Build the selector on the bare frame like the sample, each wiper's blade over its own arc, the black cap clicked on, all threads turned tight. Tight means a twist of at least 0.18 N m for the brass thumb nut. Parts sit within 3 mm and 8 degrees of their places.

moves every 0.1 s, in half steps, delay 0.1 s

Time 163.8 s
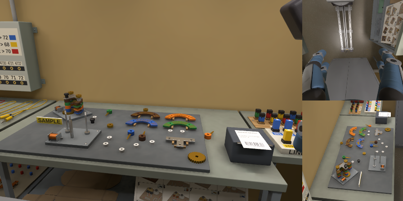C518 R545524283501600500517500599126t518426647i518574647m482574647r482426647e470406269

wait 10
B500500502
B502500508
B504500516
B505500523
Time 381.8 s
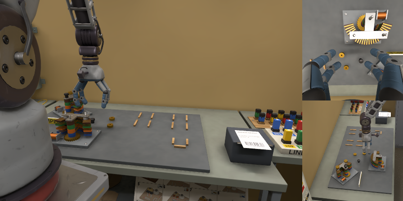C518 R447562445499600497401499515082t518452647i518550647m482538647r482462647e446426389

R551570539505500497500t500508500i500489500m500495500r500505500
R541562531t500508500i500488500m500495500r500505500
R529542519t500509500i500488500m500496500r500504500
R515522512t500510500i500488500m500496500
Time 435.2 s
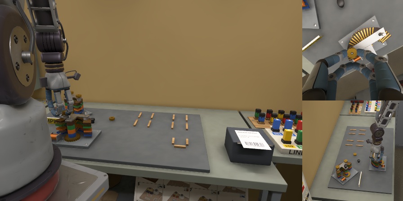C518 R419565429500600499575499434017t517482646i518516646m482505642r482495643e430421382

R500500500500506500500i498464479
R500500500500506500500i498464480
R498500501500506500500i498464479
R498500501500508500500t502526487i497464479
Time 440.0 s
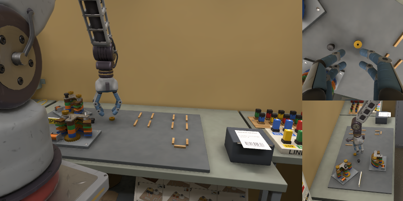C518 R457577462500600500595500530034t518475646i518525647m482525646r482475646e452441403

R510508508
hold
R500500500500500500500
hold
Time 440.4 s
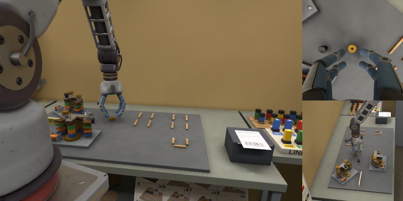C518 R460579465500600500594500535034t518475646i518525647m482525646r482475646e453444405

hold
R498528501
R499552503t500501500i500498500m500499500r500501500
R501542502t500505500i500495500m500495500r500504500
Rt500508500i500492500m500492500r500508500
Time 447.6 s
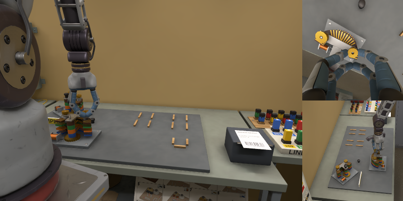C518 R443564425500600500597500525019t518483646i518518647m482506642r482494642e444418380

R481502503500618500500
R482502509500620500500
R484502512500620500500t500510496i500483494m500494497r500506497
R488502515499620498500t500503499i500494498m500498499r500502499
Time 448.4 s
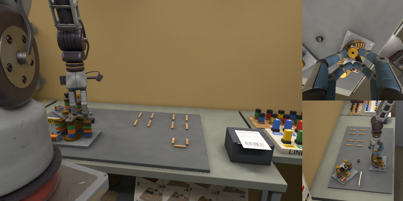C518 R437564428500600500527500404023t518482646i518521647m482508643r482493642e440420381

Rt500497500i500502499m500503500r500497500
Rt500494500i500504500m500509502r500491502
R502500496500478500500i500504500m500512503r500488503
R509498487500432500500t500498500i500502500m500511503r500489503
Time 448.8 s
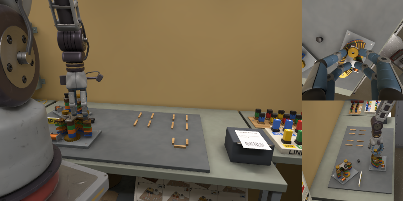C518 R437564428500600500530500405030t518477646i518523647m482513644r482487643e440420382

R514498484500396500500i500499500m500507502r500493502
R515498486501382502500i500499500m500504501r500496501
R515500490501380502500r500497501
R517500494500380500500m500502500
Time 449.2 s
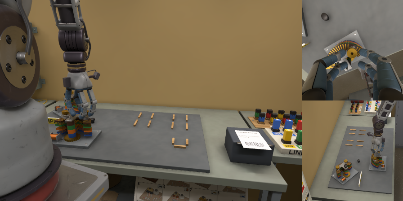C518 R440564425500600501592500462032t518476646i518524647m482522646r482478646e442418380

R518500498500380500500
R517500501500380500500
R516500506500380500500
R515500512498380501500
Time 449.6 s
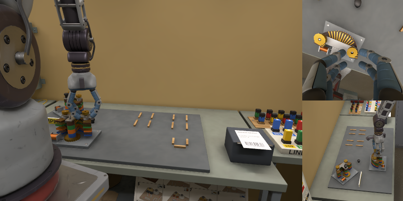C518 R444564425500600500592500538032t518476646i518524647m482523646r482477647e444418380

R513500513498382501500
R510500515500382500500
R505500516501380502500
R502500518501380502500
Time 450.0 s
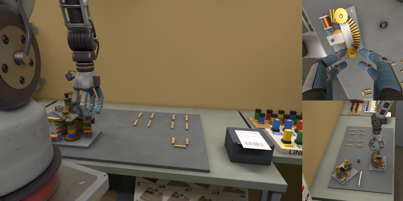C518 R446564428500600500528500596031t518476646i518524647m482524646r482477647e445419381

R499500517500380500500
R495500518500380500500
R491500515500380500500
R487500513500380500500
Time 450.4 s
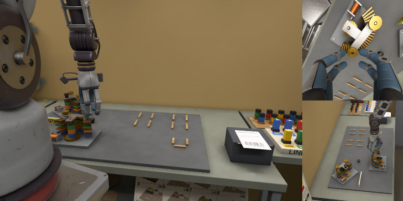C518 R446564432500600500442500582031t518476646i518524647m482524646r482477647e445420383

R485500510500382500500
R483500506498382501500
R482500502498380501500
R482502497501380502500
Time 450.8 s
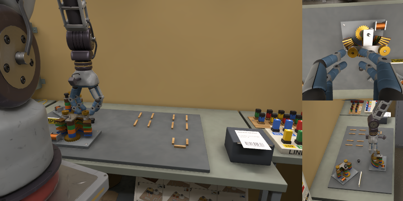C518 R442564434500600500400500506031t518476646i518524647m482524646r482477647e443421384

R483500492501380502500
R485500491500380500500
R488500489500382500500t500503500i500496500m500498500r500503500
R490500485500382500500t500505500i500495500m500496500r500505500
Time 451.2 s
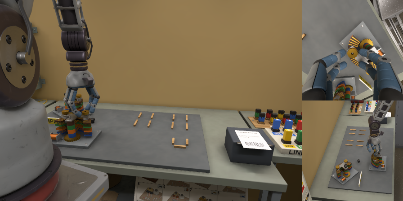C518 R439564432500600500433500425031t518476646i518524647m482523646r482477647e441421383

R494500487500404500500i500495500r500505500
R497500492498450501500t500505500i500495500m500496500r500505500
Rt501500500i500496500m500496500r500504500
R500500500500498500500t500499500i500499500m500496501
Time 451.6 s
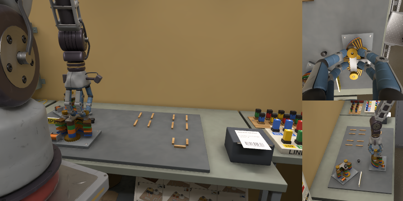C518 R438564430500600500483500402022t518481647i518519647m482519646r482483647e440420382

Rt500504499i500495498m500497499r500504499
Rt500508498i500490496m500493497r500508497
R500500504500524500500t500511496i500485494m500490495r500511495
R505500511500570500500
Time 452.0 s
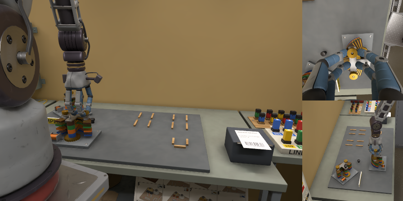C518 R438564430500600500481500402020t518482647i518517647m482513645r482489645e440420382

R509500513500604500500t500510497i500485495r500506498
R511498514500618500500m500497500
R515498512500620500500
R517500508501620497500
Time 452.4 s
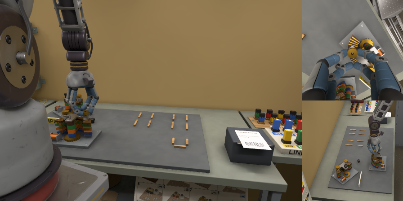C518 R439564433500600500418500443019t518482647i518518647m482508643r482495643e441421383

R518500505499620498500t500508497i500486495m500499500r500501500
R517500501500620500500t500507497i500487495m500501500r500499500
R518500495500618500500t500506498i500489497m500502501r500498501
R516500492499618498500t500505498i500490497m500503501r500497501
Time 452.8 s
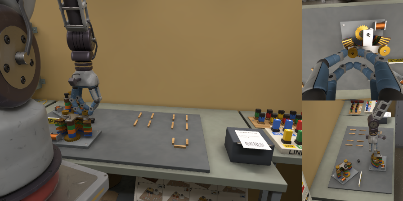C518 R443564433500600500404500529019t518483647i518518647m482509643r482494643e443421384

R515500490499620498500m500502500r500499500
R513500487501620497500m500501500r500499500
R509500485499620498500t500507498i500487496m500499500r500501500
R505500482500618500500t500508497i500486495m500497499r500503499
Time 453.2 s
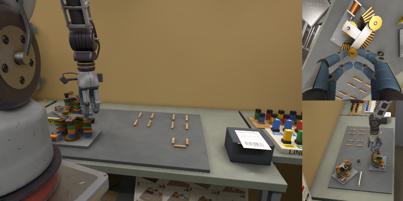C518 R446564430500600500473500596019t518482647i518518647m482511644r482492644e445420382

R501500480500618500500i500486495
R497500481499620498500i500487495
R494500483499620498500i500488496m500500499r500499500
R490500485500620500500t500507497i500489496m500501500
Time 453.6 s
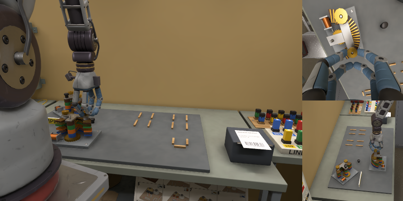C518 R446564427500600500558500581019t518482647i518517647m482509643r482494643e445419381

R487500487500620500500
R484500489499620498500t500510497i500487495m500498500r500502499
R482500495499618498500t500511496i500486495m500497499r500503499
R483500499500620500500r500503499
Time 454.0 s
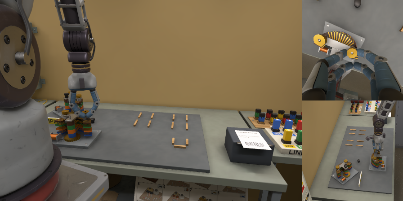C518 R442564425500600500600500505019t518482647i518517647m482508643r482494643e443418380

R482500502500620500500
R483500506499620498500
R486500511499620498500t500506498i500492497r500501499
R490500514500620500500t500501500i500499500m500499500r500501500
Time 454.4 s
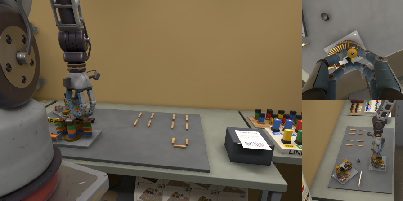C518 R439564426500600500574500433019t518482647i518517647m482508643r482494643e441419380

R491500513500596500500t500499500i500501500m500501500r500499500
R495500508500550500500t500499500r500499500
R498500501t500499500m500502500r500498500
Rt500499500i500500499m500502500
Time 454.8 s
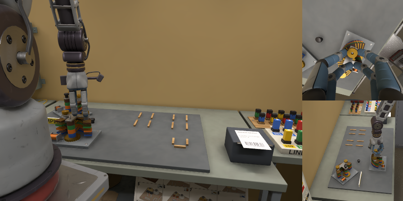C518 R438564428499600500527500404023t518480647i518519647m482509643r482493643e441419381

Rt500495499i500504499m500505500r500495500
Rt500495499i500506499m500509502r500489502
R504500495500464500500t500497500i500505500m500510503r500488503
R507500488500416500500t500500501i500502501m500508503r500490503
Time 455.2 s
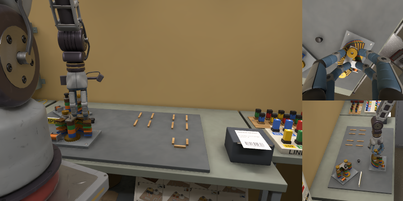C518 R438564428500600500531500405031t518475646i518523646m482516644r482486644e441419381

R510500486500388500500m500505502r500494502
R513500487500382500500t500501500m500503501r500496501
R517500489500382500500m500502500
R517500494501380502500
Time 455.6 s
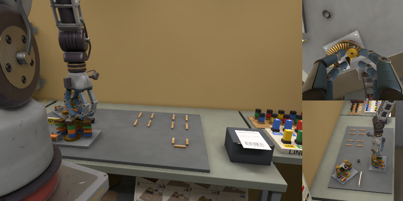C518 R441564425500600500595500468032t518476647i518524647m482522647r482477646e442418380

R519500500501380502500m500501500
R517500504500380500500i500500499
R517500508500380500500
R515500512500382500500
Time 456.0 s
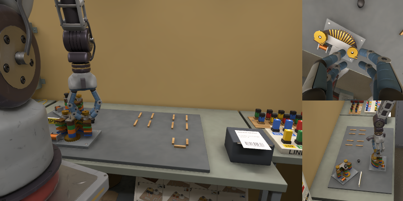C518 R444564425500600500589500545031t518476647i518524647m482523646r482477646e444418380

R511500514500382500500
R507500515498380501500
R505500516498380501500
R502500518501380502500
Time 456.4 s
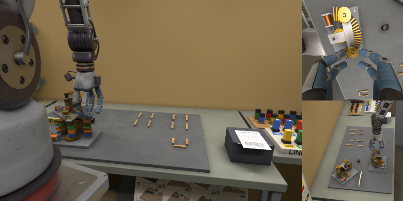C518 R446564428500600500521500598031t518476647i518524646m482523646r482477646e445419381

R497500518501380502500
R492500517500380500500
R488500515500380500500
R488500510500382500500
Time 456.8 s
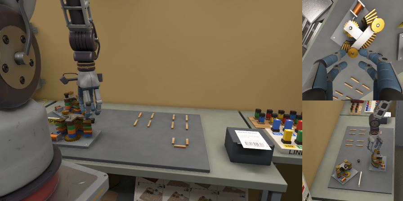C518 R445564432500600500428500570031t518476647i518524646m482523646r482477646e445421383

R485500510500382500500
R483500506500380500500
R482500502499380503500
R483500496499380503500
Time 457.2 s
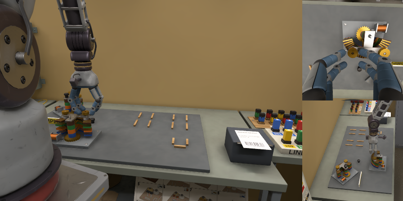C518 R442564433500600500401500488031t518476647i518524646m482523646r482477646e443421384

R483500492500380500500
R485500488500382500500t500501500
R489500486501382502500t500505500i500497500m500496500r500504500
R490500485501382502500t500506500i500496500m500495500r500505500
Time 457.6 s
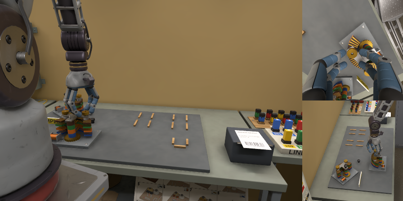C518 R438564431500600500447500415029t518478647i518523646m482522647r482478646e441421383

R494500487500416500500t500506500i500496500m500495500
R500500496500464500500t500500499i500496500m500495500r500505500
R500500500t500500499i500496500
Rt500502499i500500501m500499500r500501500
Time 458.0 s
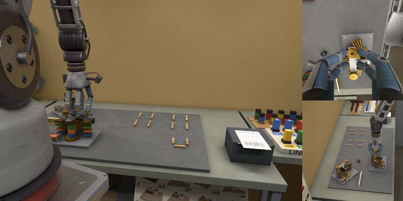C518 R438564430500600500483500401023t518480647i518519646m482516647r482484647e440420382

R498500501500502500500t500507498i500496498m500496498r500504498
R502500506500536500500t500510497i500490496m500491496r500509496
R505500511500584500500t500511497i500487495m500489496r500511496
R509500513499612498500
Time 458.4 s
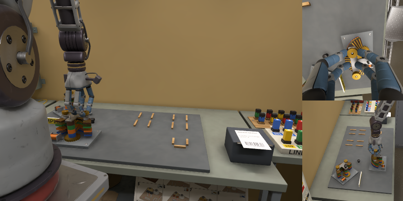C518 R438564431500600500455500411019t518482646i518518646m482509643r482491643e441420383

R512500511499618498500
R515500509500620500500
R516500506500620500500
R518500503499620498500
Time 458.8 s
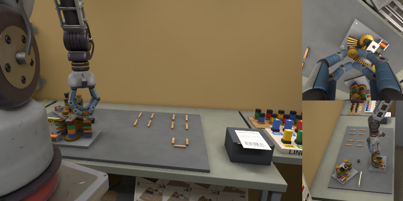C518 R441564433500600500405500469019t518483647i518518646m482507643r482493643e442421384

R519500500499620498500
R518500495500620500500
R516500492502620499500
R513500487501618497500t501507497i500489496m500499499r500501499
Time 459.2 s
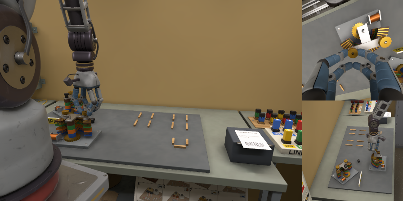C518 R445564433500600500416500555019t518484646i518519646m482507643r482493643e444421384

R512500485500618500500m500499500r500501500
R508500483500620500500
R503500482500620500500t500508497i500486495m500498499r500502499
R498500482499620498500
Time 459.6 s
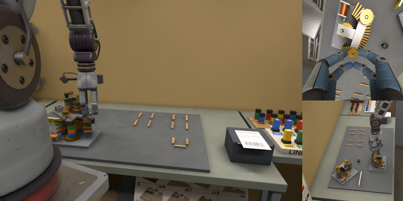C518 R446564429500600500502500600019t519484646i518519646m482507643r482493643e445420382

R496498483499620498500
R492500484500618500500
R490500485500618500500
R488500489499620498500
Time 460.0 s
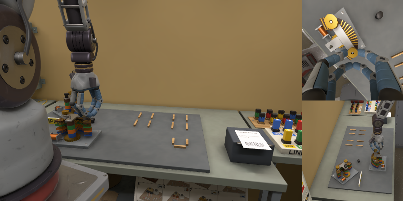C518 R445564426500600500572500570019t519483646i518518646m482507643r482493643e445419381

R483500492499620498500
R483500496500620500500
R483500499500620500500
R483500504499620498500t500511496i500489496
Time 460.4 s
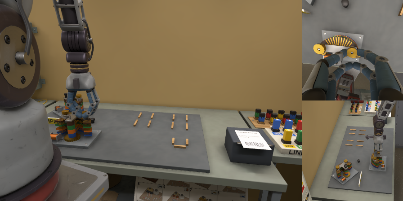C518 R442564425500600500599500487019t519481647i518517646m482507643r482493643e443419380

R484500508499620498500t500510497i500491497m500498499
R486500511502620499500t500504499i500496499m500499500r500501500
R490500514502618499500t500499500i500499500m500501500r500499500
R495500510499584498500i500501500
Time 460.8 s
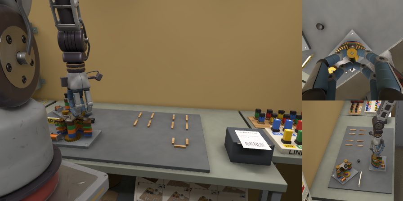C518 R438564427500600501552501415020t518481647i518517646m482507643r482493643e441419381

R498500504497536499500m500501500r500499500
R498500501500508500500t500500499i500501500m500501500r500499500
Rt500499500i500502500m500502500r500498500
Rt500496500i500505500m500507501r500493501
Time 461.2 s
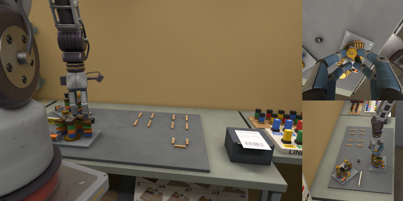C518 R438564428500600500527500404023t518479647i518518646m482508643r482492643e440420381

R500500500500494500500t500495499i500505500m500511502r500489502
R504500495500454500500t500498500m500511503r500489503
R507500488500410500500t500501500m500508502r500492502
R510500486500386500500m500505501r500495501
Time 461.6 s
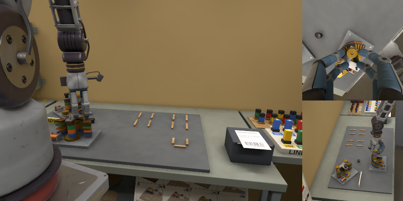C518 R439564427500600500558500419032t518475647i518523646m482520646r482480646e441419381

R514500489498380501500m500503501r500497501
R516500492498380501500
R517500496501382502500
R517500501501382502500
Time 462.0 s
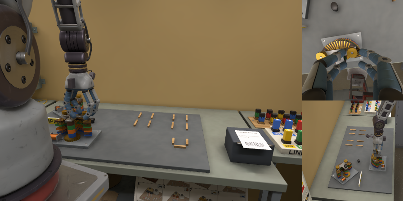C518 R442564425500600500600500494031t518476647i518523646m482523647r482477647e443419380

R518500505500380500500
R517500508500380500500
R514500510498380501500
R511500514498380501500
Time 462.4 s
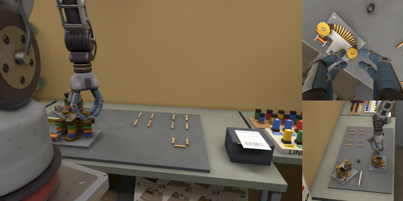C518 R445564426500600500575500567031t518476647i518524646m482523647r482477647e444419380

R508500516501380502500
R504500517501380502500
R500500519500382500500
R496500517500382500500
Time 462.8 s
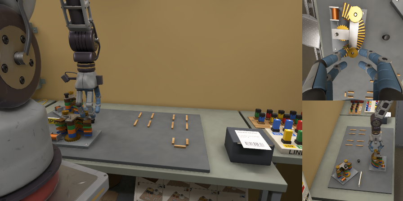C518 R446564429500600500494500600031t518476647i518524646m482523647r482477647e445420382

R492500517500380500500
R488500515500380500500
R486500511500380500500
R485500507501380502500
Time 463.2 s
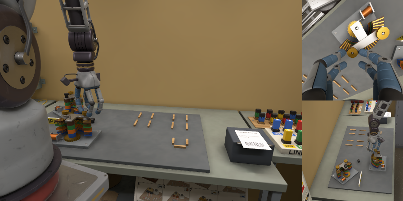C518 R445564433500600500419500558031t518476647i518524646m482523647r482477647e444421383

R483500504498382501500
R481500500498382501500
R482500497501380502500
R485500491501380502500
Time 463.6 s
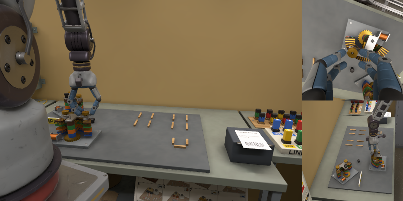C518 R441564433500600500404500473031t518476647i518524646m482523647r482477647e442421384

R485500488500380500500t500502500m500499500r500501500
R489500486500380500500t500505500i500496501m500495500r500505500
R493500485500386500500t500505500
R496500491500426500500t500505500i500496500m500495500r500505500
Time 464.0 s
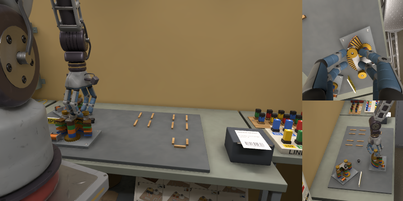C518 R438564430500600500471500404025t518480647i518521647m482520647r482480647e440420383

R498500497500472500500t500504500i500494500m500496500r500504500
Rt500504498i500495498m500496498r500504498
Rt500507497i500490497m500492497r500508497
R500500500500506500500t500509496i500487495m500489496r500511496
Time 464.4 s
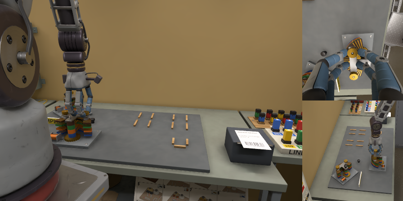C518 R438564430500600500483500401021t519482647i518519647m482515646r482485646e440420382

R502500506500546500500
R506500513500592500500t500511496i500487495m500494498r500506498
R510500515500614500500
R513500513500618500500
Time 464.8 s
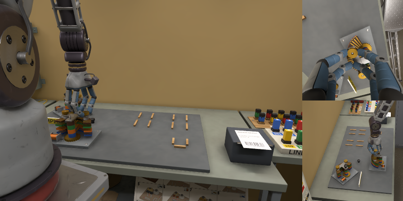C518 R439564432500600500433500426019t518483646i518518646m482507643r482493643e441421383

R515500509500620500500t500510497
R516498506499620498500
R518500503499620498500
R518500498500620500500
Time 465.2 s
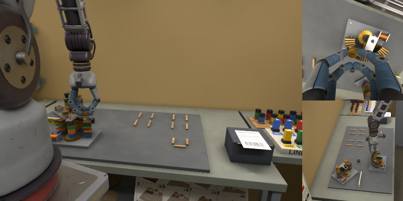C518 R442564434500600500400500495019t518483647i518518646m482507643r482493643e442422384

R517498494502620499500t500508497i500488496m500499500r500501500
R516500492499618498500i500489496m500500501r500500501
R511500488499618498500t500507497m500501500r500499500
R510500486500620500500i500490497m500501500r500499500
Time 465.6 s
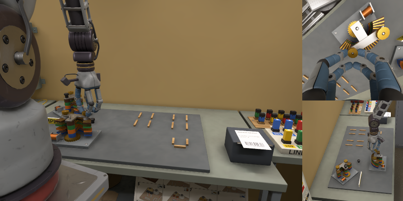C518 R445564432500600500434500575019t518483647i518519646m482507644r482493644e445421384

R506498484502620499500t500506498i500491497m500501500r500499500
R503500482500620500500t500508498i500489497m500499500r500501500
R498500482500620500500t500509497i500487496m500497499r500503499
R496500483499620498500i500488496
